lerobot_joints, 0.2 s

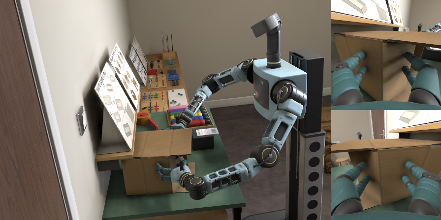R joints 60 45 -89 90 32 20 123, 570 -21 931, 49 87 -5, 87 -49 0, 79, tips 19 -47 131, 19 49 131, -19 46 131, -19 -46 131. L joints 36 28 -11 49 120 -79 -5, 612 222 932, 36 -93 -1, -93 -36 0, 82, tips 18 46 131, 19 -52 130, -19 -54 130, -19 47 131. Torso joints 676. Base. Camera 729 1647 1756, -8 -93 -37, -99 13 -11
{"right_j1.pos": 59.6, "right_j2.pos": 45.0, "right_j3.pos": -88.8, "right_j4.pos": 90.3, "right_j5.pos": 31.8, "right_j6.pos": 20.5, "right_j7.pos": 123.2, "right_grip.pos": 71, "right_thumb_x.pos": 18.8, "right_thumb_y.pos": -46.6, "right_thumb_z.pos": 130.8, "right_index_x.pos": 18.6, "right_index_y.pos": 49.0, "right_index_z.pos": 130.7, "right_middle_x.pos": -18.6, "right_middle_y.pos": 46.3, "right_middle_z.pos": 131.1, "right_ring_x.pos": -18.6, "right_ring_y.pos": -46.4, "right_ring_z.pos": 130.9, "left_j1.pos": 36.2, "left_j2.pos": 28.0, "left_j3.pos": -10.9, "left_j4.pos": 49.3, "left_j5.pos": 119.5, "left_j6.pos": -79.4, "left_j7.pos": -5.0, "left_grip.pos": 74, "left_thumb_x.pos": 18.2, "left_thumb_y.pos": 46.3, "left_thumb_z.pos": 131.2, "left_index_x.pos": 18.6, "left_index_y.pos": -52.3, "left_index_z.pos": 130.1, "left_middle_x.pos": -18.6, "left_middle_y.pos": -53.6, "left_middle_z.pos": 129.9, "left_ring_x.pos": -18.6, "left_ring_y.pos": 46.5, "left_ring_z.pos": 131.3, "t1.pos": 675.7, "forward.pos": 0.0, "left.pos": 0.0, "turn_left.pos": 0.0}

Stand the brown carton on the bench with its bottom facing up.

{"right_j1.pos": 42.2, "right_j2.pos": 41.5, "right_j3.pos": -68.3, "right_j4.pos": 95.8, "right_j5.pos": 36.6, "right_j6.pos": 6.1, "right_j7.pos": 107.6, "right_grip.pos": 60, "right_thumb_x.pos": 18.3, "right_thumb_y.pos": -44.6, "right_thumb_z.pos": 131.5, "right_index_x.pos": 18.6, "right_index_y.pos": 46.2, "right_index_z.pos": 131.1, "right_middle_x.pos": -18.6, "right_middle_y.pos": 46.6, "right_middle_z.pos": 131.2, "right_ring_x.pos": -18.6, "right_ring_y.pos": -46.8, "right_ring_z.pos": 131.1, "left_j1.pos": 28.7, "left_j2.pos": 29.6, "left_j3.pos": -10.8, "left_j4.pos": 61.3, "left_j5.pos": 121.2, "left_j6.pos": -69.1, "left_j7.pos": -1.7, "left_grip.pos": 59, "left_thumb_x.pos": 18.0, "left_thumb_y.pos": 46.5, "left_thumb_z.pos": 131.2, "left_index_x.pos": 18.6, "left_index_y.pos": -39.3, "left_index_z.pos": 131.1, "left_middle_x.pos": -18.6, "left_middle_y.pos": -36.6, "left_middle_z.pos": 130.9, "left_ring_x.pos": -18.6, "left_ring_y.pos": 45.4, "left_ring_z.pos": 130.3, "t1.pos": 675.6, "forward.pos": 0.0, "left.pos": 0.0, "turn_left.pos": 0.0}
